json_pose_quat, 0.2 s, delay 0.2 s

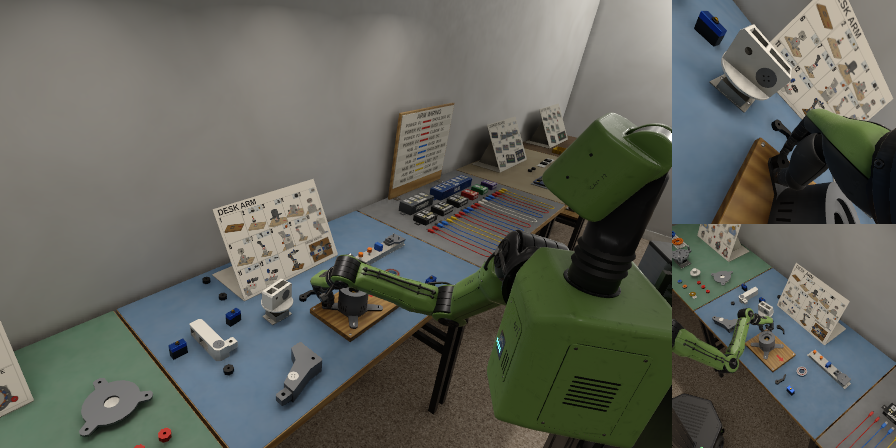R 497 -461 41, -13 -24 -96, 80 -60 4, 10, tips 15 29 124, 15 64 126, 6 44 66, -10 41 57. Base. Camera 323 517 826, 14 -88 -46, -98 -19 6
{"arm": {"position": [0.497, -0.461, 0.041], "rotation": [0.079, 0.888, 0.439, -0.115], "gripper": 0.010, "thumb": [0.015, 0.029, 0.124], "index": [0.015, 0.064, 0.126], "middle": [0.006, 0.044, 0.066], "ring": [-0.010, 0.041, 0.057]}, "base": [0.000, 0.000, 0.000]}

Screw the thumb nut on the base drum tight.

{"arm": {"rotation": [0.078, 0.888, 0.438, -0.116], "gripper": 0.014, "thumb": [0.014, 0.025, 0.124], "index": [0.016, 0.068, 0.126], "ring": [-0.010, 0.041, 0.059]}}
